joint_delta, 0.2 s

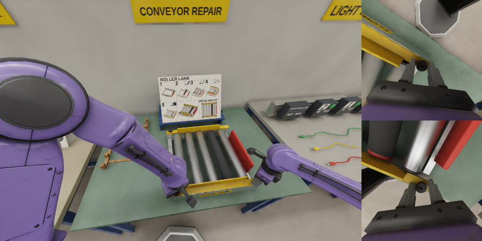R joints 121 90 45 130 -71 -94 -157, 366 -344 94, 0 0 -100, 73 -69 0, 34. L joints 143 -7 42 129 -40 -30 123, 299 31 95, 0 0 -100, -53 85 0, 34. Torso joints 764. Base. Camera 133 3 685, 72 3 -69, 4 -100 0

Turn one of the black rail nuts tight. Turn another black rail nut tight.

R500500500500500500499479 L500499500499501500500479 B500500500
